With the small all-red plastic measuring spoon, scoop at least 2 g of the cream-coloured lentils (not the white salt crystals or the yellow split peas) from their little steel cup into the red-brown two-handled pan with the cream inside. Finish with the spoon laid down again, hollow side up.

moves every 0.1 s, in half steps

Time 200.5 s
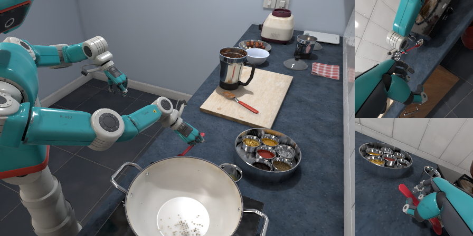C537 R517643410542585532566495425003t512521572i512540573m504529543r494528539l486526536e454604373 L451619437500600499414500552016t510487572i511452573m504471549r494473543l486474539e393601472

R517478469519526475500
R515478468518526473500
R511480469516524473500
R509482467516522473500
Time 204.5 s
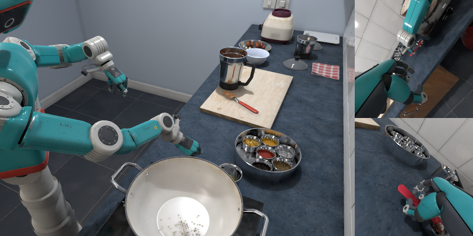C537 R512656408516595527591497459004t511521572i512539573m504530542r494528537l486527534e453609368 L451619437500600499414500552016t510487572i511452573m504471549r494473543l486474539e393601472

R477500508481470509500
R477500506481470507500t501507497i501494498m500500499l500500499
R476500504481470505500
R474500502479470505500
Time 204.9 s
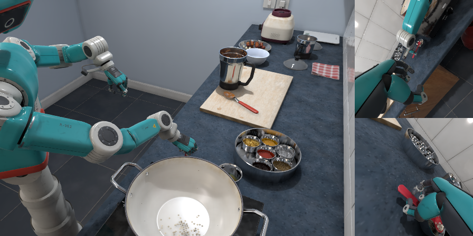C537 R508657410506599515598497481004t511521572i512539573m504530542r494528537l486527534e453609368 L451619437500600499414500552016t510487572i511452573m504471549r494473543l486474539e393601472

R474500502479470505500t501506497i501495497
R478498501482472502500t501505498i501496498m500500501r500500501l500500501
R485498499490482500500t501504498i501497498m500499502
Rt501503498r500500502
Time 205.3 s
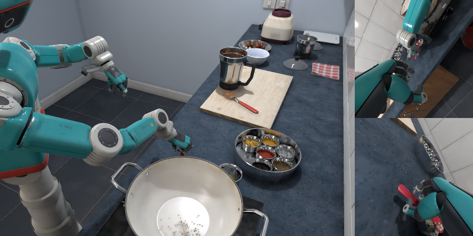C537 R504657411502600504600498500004t511521572i512539573m504530542r494528538l486527534e454609366 L451619437500600499414500552016t510487572i511452573m504471549r494473543l486474539e393601472

Rm500499502l500500501
R497498495500500500500t500505498i500496498
Rt500507497i500494497
Ri501494497m500501499r500500499l500500499
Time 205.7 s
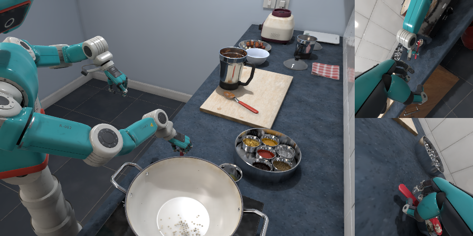C537 R503657411502600503600498500003t512521572i512539573m504529544r494528539l485527535e454609366 L451619437500600499414500552016t510487572i511452573m504471549r494473543l486474539e393601472

hold
Rm500500498
hold
hold
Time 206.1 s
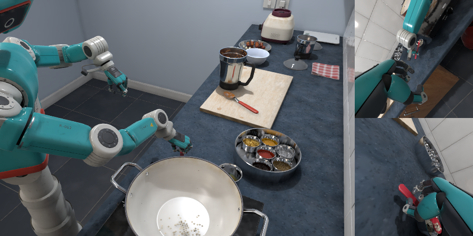C537 R503657411502600503600498500003t512521572i512540573m504529542r494528538l485527534e454609366 L451619437500600499414500552016t510487572i511452573m504471549r494473543l486474539e393601472

hold
hold
hold
R514482497499508494500m500501499r499501499l500501499
